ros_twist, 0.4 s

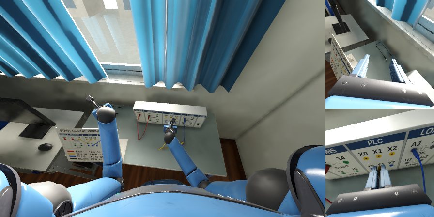R 565 -92 147, 82 -13 -56, -16 -99 0, 11. L 542 350 394, 63 52 -58, 64 -77 1, 60. Base. Camera 106 -4 939, 61 -3 -79, -5 -100 0

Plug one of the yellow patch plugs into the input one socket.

right_twist: {linear: {x: 0.016, y: -0.004, z: -0.001}, angular: {x: 0.00, y: 0.00, z: 0.00}}
right_gripper: {position: 0.000}
left_twist: {linear: {x: 0.000, y: 0.000, z: 0.000}, angular: {x: 0.00, y: 0.00, z: 0.00}}
left_gripper: {position: 0.060}
cmd_vel: {linear: {x: 0.000, y: 0.000}, angular: {z: 0.000}}
